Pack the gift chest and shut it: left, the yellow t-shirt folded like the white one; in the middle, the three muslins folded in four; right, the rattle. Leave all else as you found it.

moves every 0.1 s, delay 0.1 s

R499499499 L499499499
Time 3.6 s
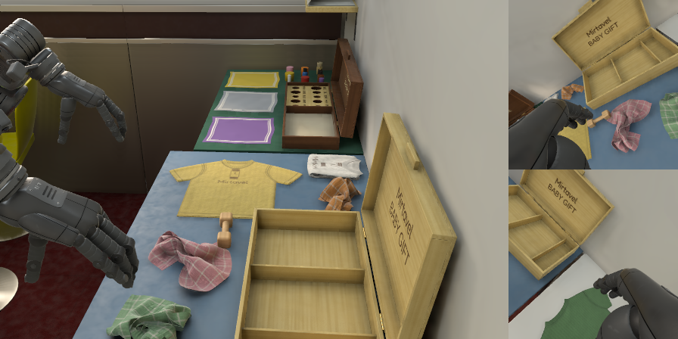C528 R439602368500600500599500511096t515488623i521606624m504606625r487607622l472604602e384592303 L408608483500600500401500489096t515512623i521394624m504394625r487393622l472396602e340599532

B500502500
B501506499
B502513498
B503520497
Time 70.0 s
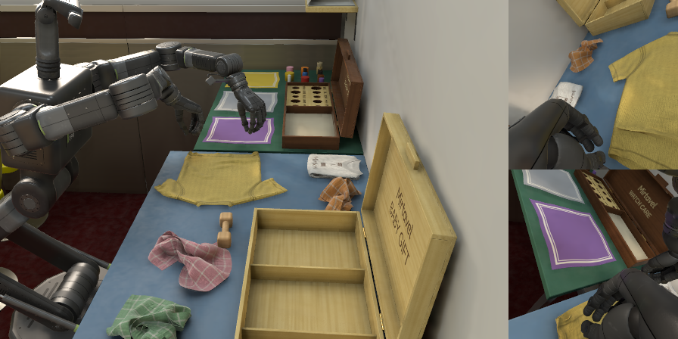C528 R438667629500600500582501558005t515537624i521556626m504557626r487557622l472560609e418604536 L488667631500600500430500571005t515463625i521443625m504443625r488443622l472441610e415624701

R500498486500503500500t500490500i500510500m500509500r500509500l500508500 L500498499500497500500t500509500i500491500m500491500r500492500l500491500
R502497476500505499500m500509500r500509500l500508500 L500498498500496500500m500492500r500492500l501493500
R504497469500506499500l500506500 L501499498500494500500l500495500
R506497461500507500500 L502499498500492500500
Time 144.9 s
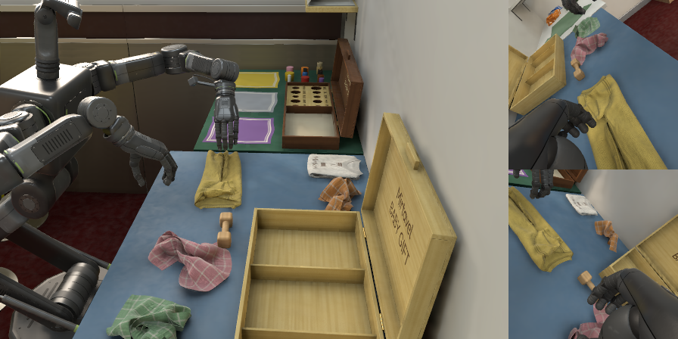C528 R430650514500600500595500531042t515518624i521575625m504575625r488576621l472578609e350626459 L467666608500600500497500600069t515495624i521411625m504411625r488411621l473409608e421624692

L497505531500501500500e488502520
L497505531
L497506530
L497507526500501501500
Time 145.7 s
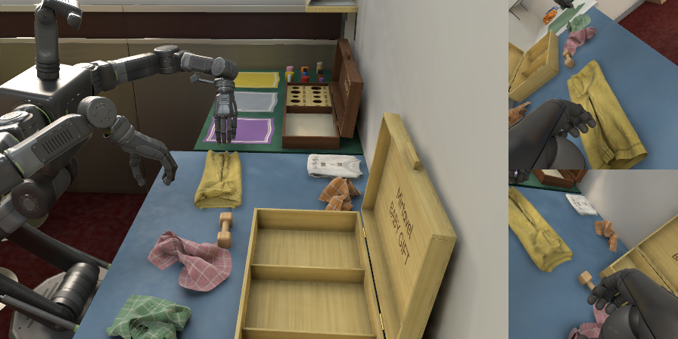C528 R430650514500600500595500531042t515518624i521575625m504575625r488576621l472578609e350626459 L465672628499600500498500600069t515495624i521411625m504411625r488411621l473409608e412628705

L499500502
hold
hold
L499499501500499499500t500494500i500506500m500506500r500506500l500505501
L499499500500497499500t500489500i500511500m500511500r500512500l500511501
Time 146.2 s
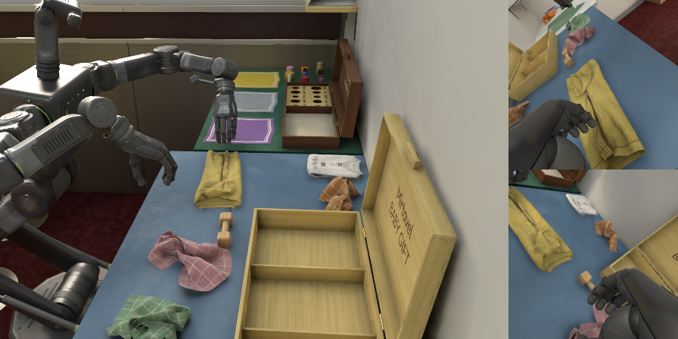C528 R430650514500600500595500531042t515518624i521575625m504575625r488576621l472578609e350626459 L465672629499600500498500600069t515495624i521411625m504411625r488411621l473409609e412628705

L499499500500493500500t500488500i500512500m500512500r500512500l500512500
L500499499500491500500t500494500i500506500m500507500r500505500l500505499
L500499499500489500500t500493499i500504499m500502499r500504500l500504500
L499499499500487500500t500501500i500502500m500502500r500502500l500502500e495494505
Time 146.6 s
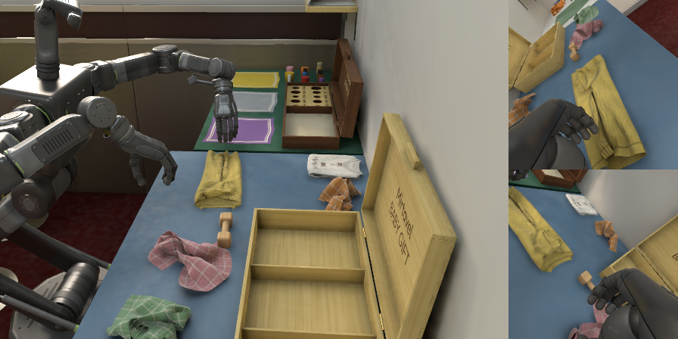C528 R430650514500600500595500531042t515518624i521575625m504575625r488576621l472578609e350626459 L465672628500600500486500599044t515482624i521424625m504424625r488423621l473422609e410628707

L499500499500485500500t500497500i500503500m500503500r500503500l500503500
L499500499500485499500t501491499i500505500
L499500499500486499500t500499500i500501500
L500500499500486500500t500494499i500504500m500502500
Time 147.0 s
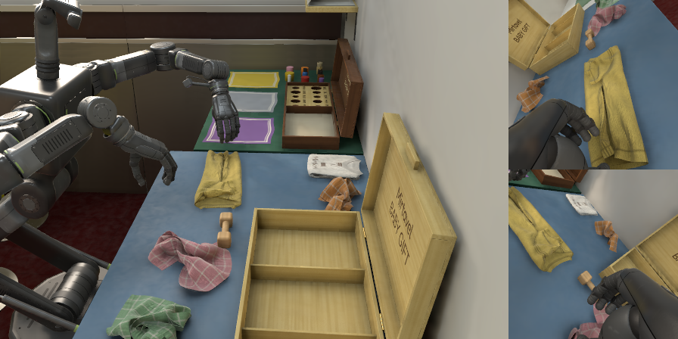C528 R430650514500600500595500531042t515518624i521575625m504575625r488576621l472578609e350626459 L465673628500600500465500594035t516477624i521428625m504427625r488426621l473424609e408625709

L500501498500486500500t499503500i500499500m500500501
L499501498500486500500
L499501498500486500500t500503501
L499501498500486500500
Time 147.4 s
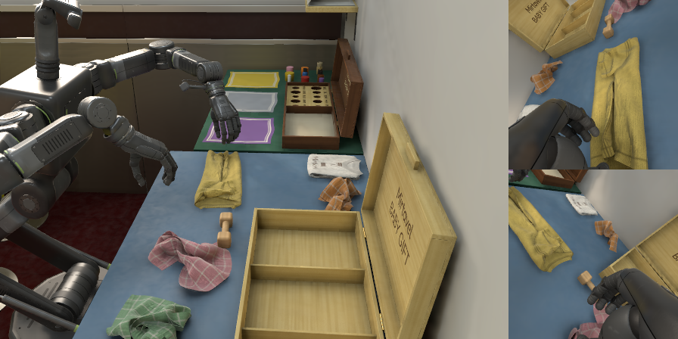C528 R430650514500600500595500531042t515518624i521575625m504575625r488576621l472578609e350626459 L465674627500600500447499585037t515479624i521427625m504427626r488426621l473424609e407624710

L500501498500486499500e499493500
L499501498500486499500m500500499
L499501498500486500500
L499503499500486500500
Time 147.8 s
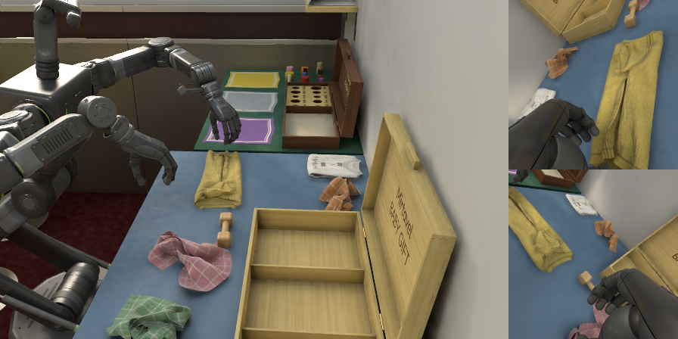C528 R430650514500600500595500531042t515518624i521575625m504575625r488576621l472578609e350626459 L465674626500600500431500572038t515479625i521427625m504427625r488426621l473424609e407622710

L500503498500486500500
L500502498500486500500
L500502498500486500500
L499503498500485500500
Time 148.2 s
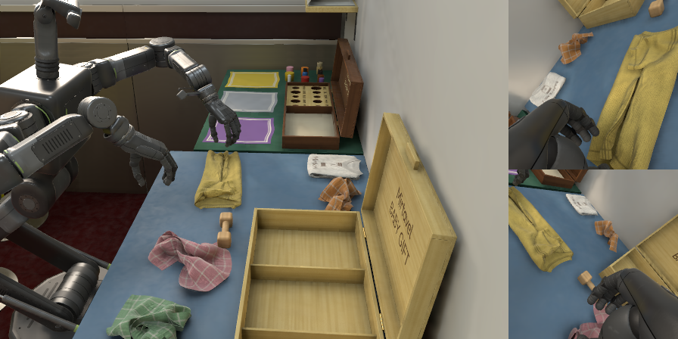C528 R430650514500600500595500531042t515518624i521575625m504575625r488576621l472578609e350626459 L466676625500600500419500558038t515479625i521427625m504427625r488426621l473424609e408622708

L499504498500485500500
L500504498500484500500e507497492
L500505497500483500500
L500507496500483499500
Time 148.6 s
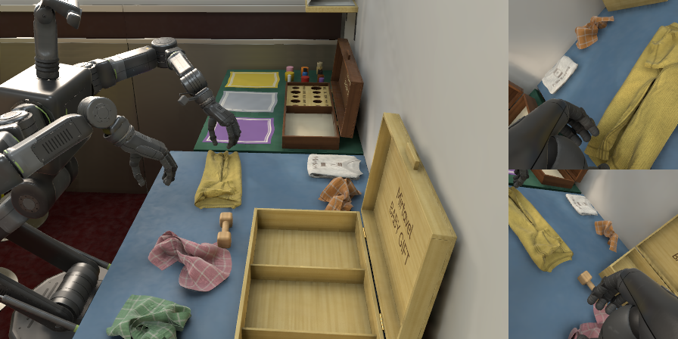C528 R430650514500600500595500531042t515518624i521575625m504575625r488576621l472578609e350626459 L466678624500600500407499535038t515479625i521427625m504427625r488426621l473424609e412621705

L499510497500485500500
L499511498500489500500
L500511499500494500500
L499511500
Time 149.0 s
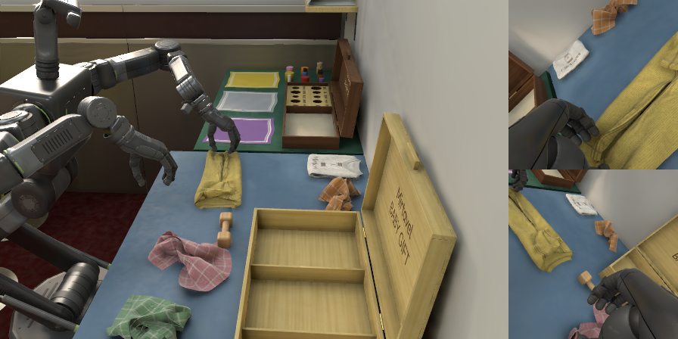C528 R430650514500600500595500531042t515518624i521575625m504575625r488576621l472578609e350626459 L466683622500600500402500520038t515479625i521427625m504427625r488426621l473424609e415623701

L499510501
L499507501
hold
hold
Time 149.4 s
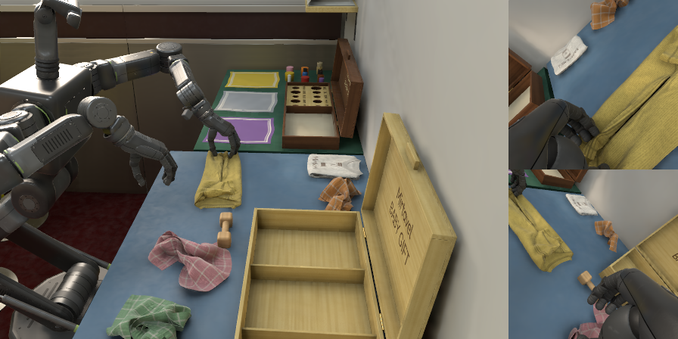C528 R430650514500600500595500531042t515518624i521575625m504575625r488576621l472578609e350626459 L466686622500600500402500519038t515479625i521427625m504427625r488426621l473424609e415625701

hold
L499500501t500506499i500494500m500495500r500495500l500494500
Lt500511499i500489500m500489500r500489500l500490500
Lt500516500i500485500m500485500r500486500l500488500
Lt500517500i500483500m500483500r500484500l500488498
